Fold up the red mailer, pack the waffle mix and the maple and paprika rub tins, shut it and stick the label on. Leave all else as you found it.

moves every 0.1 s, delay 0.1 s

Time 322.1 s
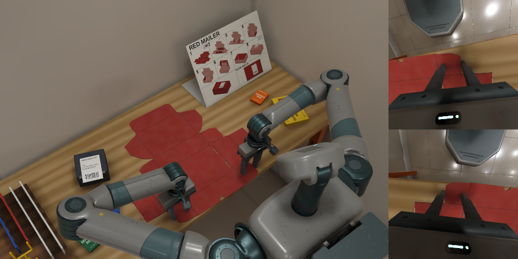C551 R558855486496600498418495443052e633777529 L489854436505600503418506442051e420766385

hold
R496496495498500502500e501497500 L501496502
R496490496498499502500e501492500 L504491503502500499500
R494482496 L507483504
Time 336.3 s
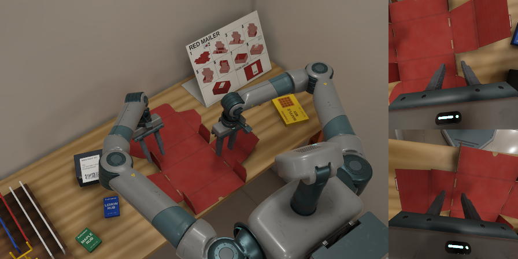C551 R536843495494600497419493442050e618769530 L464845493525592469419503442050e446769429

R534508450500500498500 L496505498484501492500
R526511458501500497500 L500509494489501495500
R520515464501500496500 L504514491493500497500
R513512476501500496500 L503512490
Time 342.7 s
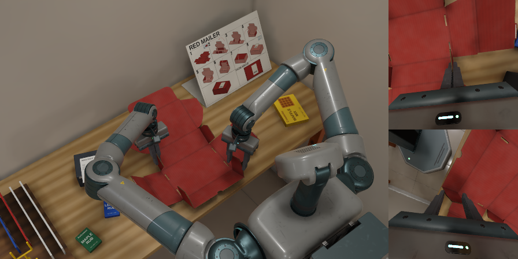C551 R542836481500600500418500557056e609739524 L465846489511599489418503443002e435763415

R486491524502510502500 L499499499505499504500
R487493525503514503500 L502498495514500510500
R487495525504516504500 L505495492522501517500
R486498525505517504500 L508494488527502521500
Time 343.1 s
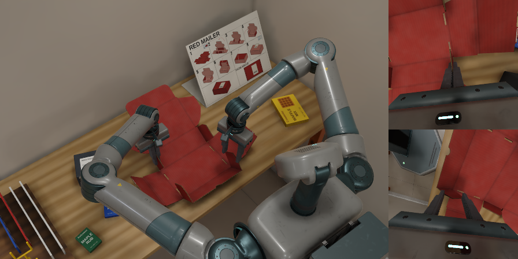C551 R537833490498600502427497569056e611738524 L465845488500600503419502441002e431760409

R485501526505515504500e500501501 L509495488528502522500
R485505527505513505500e497503500 L510497488528503521500
R486507525504509505500e499504501 L510499489527503520500
R492507516503506503500 L510500489527503521500
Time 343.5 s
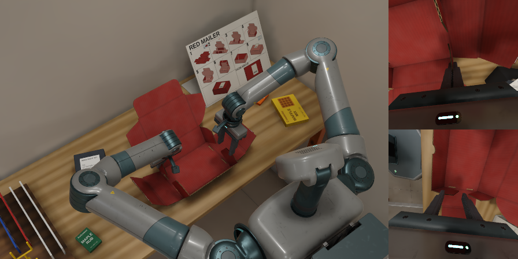C551 R532832499494600508440490579056e610737524 L467844484474589538418501442002e427758401

L510501489527502521500
L510502489528501522500
R501506501500500500500 L510501491525501519500
R498508504498499499500 L507500494517501513500e507531513
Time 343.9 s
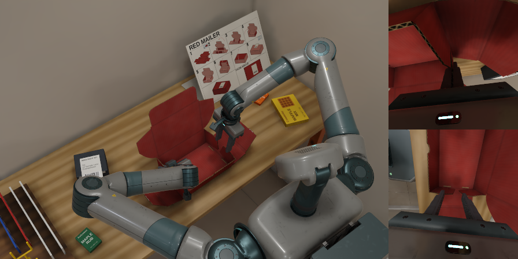C551 R531832501493599509442489581055e610737524 L470845480456563564418500443002e428772405

R496511507495500497500 L504499497509501507500e505514508
R495512508494500495500 L503499499504500503500
R495511508494500496500
R497509505 L501500500502500501500
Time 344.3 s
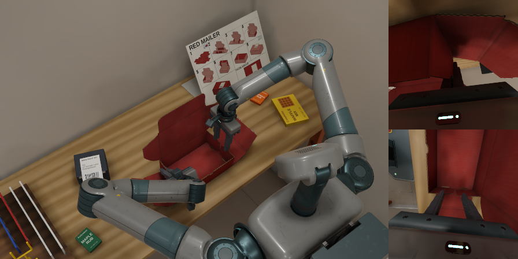C551 R529835504498600502442497581055e608740525 L471845479453555569418500443002e430775407

R500506502499500499500
R502504499
hold
hold
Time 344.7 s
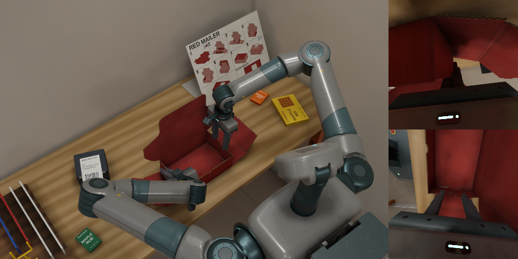C551 R528835505499600501442499581055e607741525 L471845479453554569417500444002e430776407

L500499500501500501528
hold
hold
L500500500
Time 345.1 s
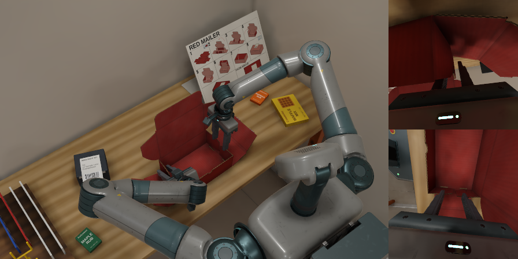C551 R528835505499600502442498581056e607741525 L471845479452554570417500444030e430776407

L500503500500498500500
L500510500501494500500
L500514500501492501500
L501510500501493501500
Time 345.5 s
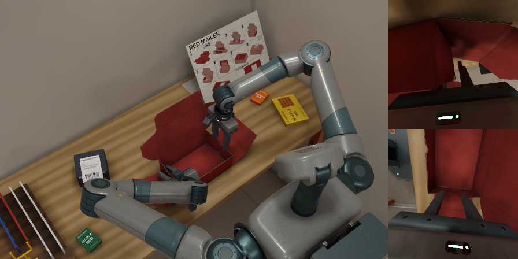C551 R528835505499600502442498581055e607741525 L471847479449553568421500439030e431780410

L501506499
hold
hold
hold
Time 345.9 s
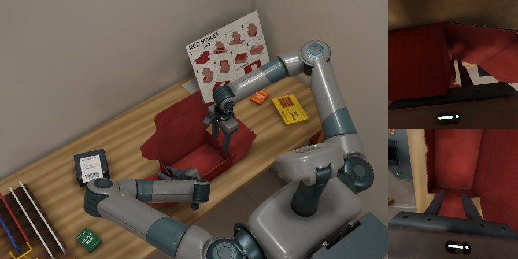C551 R528835505499600502442498581056e607741525 L471848479448555565422501437030e432781410

L500502500503499503470
hold
L499502500
hold
R502501500499496500500
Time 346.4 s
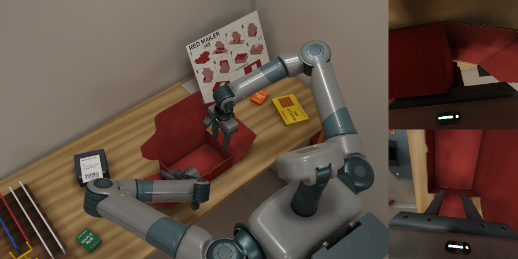C551 R528835505499600502442498581056e607741525 L472848479448555565422500437003e432781410

R502492503499489499500
R505484508499480499500 L499503501503500503500
R512479515499471499500
R523482522499463499500
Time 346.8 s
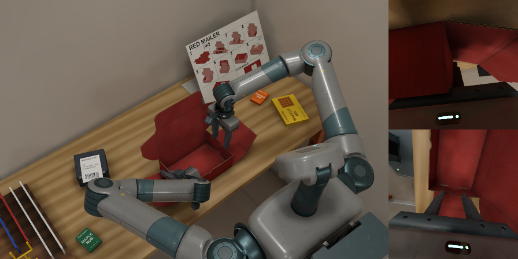C551 R529832507499600501430499571056e610741525 L472848479447555565422500437003e432781411

R533488529500457500500e539503503
R538492532500454501500e545507503
R540494534500453502500
R539496534500452503500
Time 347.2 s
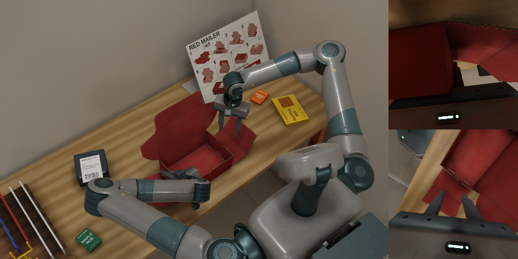C551 R540828517499600500404499527056e626743526 L472848479447555565422500437003e432781411

R538498534500452504500
R537500533499452505500
R535501532499453505500e542518496
R531508529498458507500e538518495
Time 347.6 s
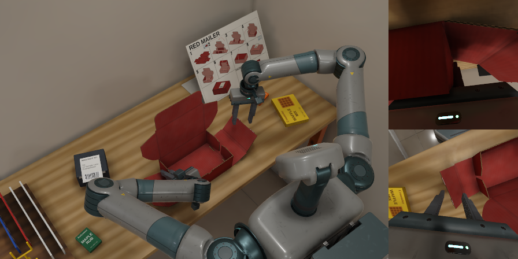C551 R554827529494600496405493469056e644750525 L472848479447554565422500437003e432781410

R523519523496469510500
R510531513492481514500
R494539499489491516500
R478539486487497517500
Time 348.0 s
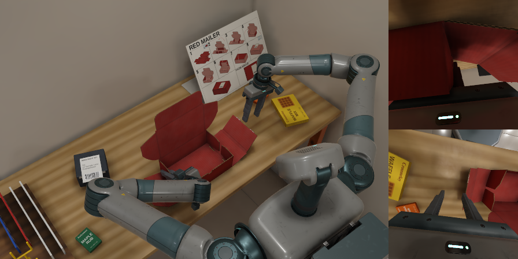C551 R561835536483598486424478439056e654760524 L472848479447554565422500437003e432781410

R465532473487499518500
R457518466487500518500e493527503
R454499465489500519500e494517503
R452483464490500519500
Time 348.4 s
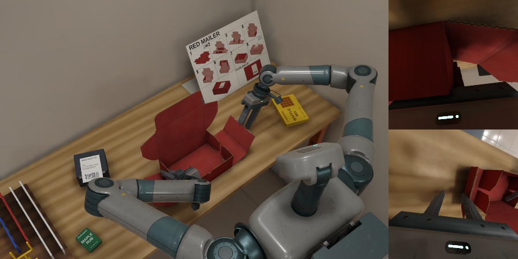C551 R550845529464588471432453444054e654769525 L471848479447554565422500437003e432781410

R453476468494499518500
R455473473498499517500
R455474478504500515500
R455479481511501512500
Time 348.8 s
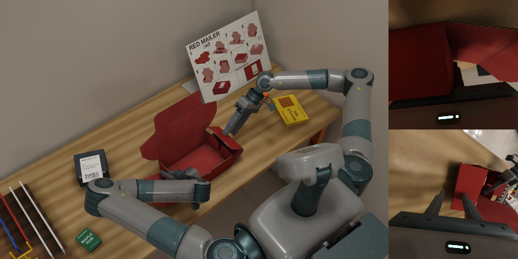C551 R534837518446576465445436446056e652772525 L471848479447554565423500437003e432781410

R456484484518502509500e477482506 L500503500
R462491487523503505500e470470506
R472498491525505501500e467465505 Le502504502
R481503495526507497500
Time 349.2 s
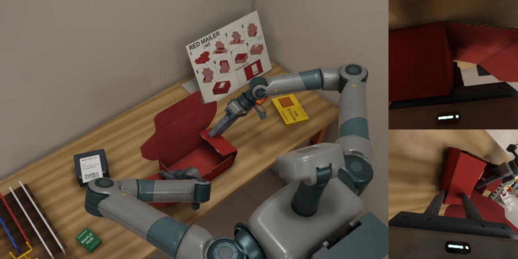C551 R519833513438577483449445434056e643763527 L471848479446554565423500436003e432781411

R488507499527510495500
R492510501529513494500
R494513502530515493500
R495514502530517493500
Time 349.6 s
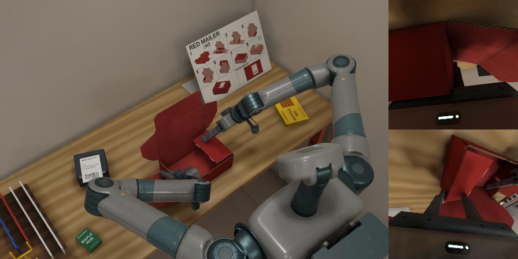C551 R515836512444581517438472427056e627759529 L471848479447554565423500437003e432781411

R497516502529515494500
R499517503527512496500
R502519505525507497500
R504520507523504497500
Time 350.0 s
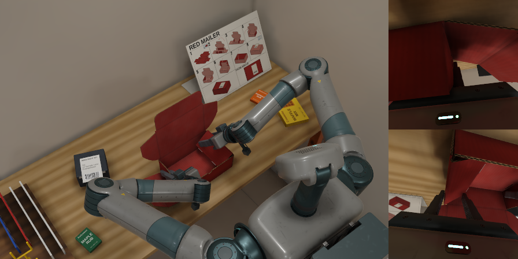C551 R514841513455572552425500434056e605765528 L471848479447555565422500437003e432781411

R509518511518502498500
R513514516511501498500
R513508515
hold
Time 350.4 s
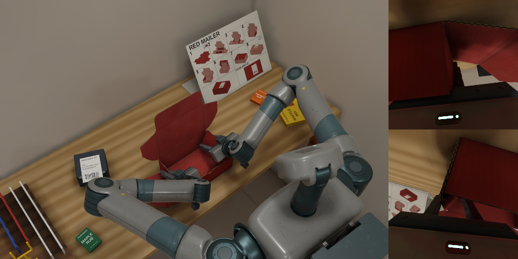C551 R517847517457562566424515437056e600771528 L471848479447555565423500437003e432781411

R505502505
hold
hold
hold
